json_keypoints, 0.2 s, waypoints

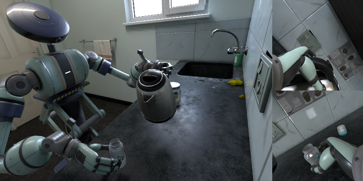R 584 -204 50, 46 75 -48, 85 -53 0, 45, tips 16 15 125, 21 75 126, 4 75 126, -12 72 122. L 662 72 273, 41 -91 0, -91 -41 -3, 55, tips 15 27 116, 21 -45 82, 5 -41 71, -10 -36 62. Camera 884 -471 481, -50 75 -43, 85 51 -11
{"right": {"points": [528.5, -294.0, 106.6, 556.1, -186.9, 49.6, 611.8, -221.3, 49.5], "thumb": [15.6, 14.8, 124.8], "index": [21.3, 74.9, 125.8], "middle": [4.1, 75.4, 125.6], "ring": [-12.3, 72.3, 121.7]}, "left": {"points": [612.8, 181.8, 272.5, 628.1, 57.0, 271.4, 696.4, 87.9, 273.8], "thumb": [14.9, 27.2, 116.4], "index": [21.3, -44.6, 82.3], "middle": [5.1, -41.0, 70.6], "ring": [-9.9, -36.0, 61.7]}}

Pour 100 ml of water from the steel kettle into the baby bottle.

{"right": {"points": [527.5, -294.0, 107.0, 556.7, -188.0, 50.0, 609.2, -220.3, 50.0], "thumb": [15.3, 17.7, 124.7], "index": [21.2, 73.4, 125.6], "middle": [4.1, 74.3, 125.5], "ring": [-12.3, 71.9, 121.7]}, "left": {"points": [648.5, 216.9, 265.8, 665.7, 92.8, 272.3, 732.1, 123.6, 272.7], "thumb": [11.4, 26.0, 116.8], "index": [21.8, -43.7, 77.6], "middle": [5.8, -41.5, 64.9], "ring": [-9.9, -38.0, 57.7]}}
